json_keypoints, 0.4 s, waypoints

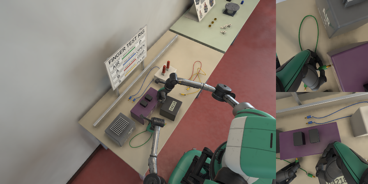R 564 -153 118, -29 67 -68, 66 -37 -65, 11, tips 17 28 106, 17 65 108, 6 43 74, -10 40 66, -22 39 59. L 554 -27 36, 37 -65 -67, 4 -71 71, 2, tips 17 -34 106, 19 -57 108, 6 -46 62, -10 -43 56, -22 -42 51. Base. Camera 305 372 1185, 35 -40 -85, -80 -60 -5
{"right": {"points": [598.7, -232.8, 200.7, 553.3, -146.8, 128.6, 574.1, -158.5, 108.3], "thumb": [17.4, 28.1, 106.3], "index": [17.4, 65.4, 107.6], "middle": [6.4, 43.5, 74.3], "ring": [-9.8, 40.2, 66.1], "little": [-21.6, 39.2, 59.3]}, "left": {"points": [509.5, 50.4, 115.7, 554.3, -35.0, 43.5, 553.4, -19.3, 27.8], "thumb": [16.7, -34.0, 106.4], "index": [19.3, -56.9, 108.5], "middle": [6.2, -45.6, 62.4], "ring": [-10.1, -42.8, 55.8], "little": [-21.9, -41.9, 51.0]}, "base": [0.0, 0.0, 0.000]}

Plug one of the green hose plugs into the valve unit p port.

{"right": {"points": [599.8, -233.0, 195.6, 552.8, -146.4, 125.1, 574.9, -159.0, 103.0], "thumb": [17.4, 27.9, 106.4], "index": [15.5, 70.1, 109.2], "middle": [6.4, 43.5, 74.4], "ring": [-9.9, 40.2, 66.5], "little": [-21.4, 39.1, 58.5]}, "left": {"points": [515.1, 50.0, 113.3, 560.9, -34.8, 41.0, 560.0, -20.8, 26.8], "thumb": [17.8, -40.3, 103.0], "index": [20.2, -49.5, 104.8], "middle": [6.2, -45.1, 62.9], "ring": [-10.2, -43.1, 55.5], "little": [-21.4, -41.9, 51.1]}, "base": [-0.1, 0.1, 0.000]}
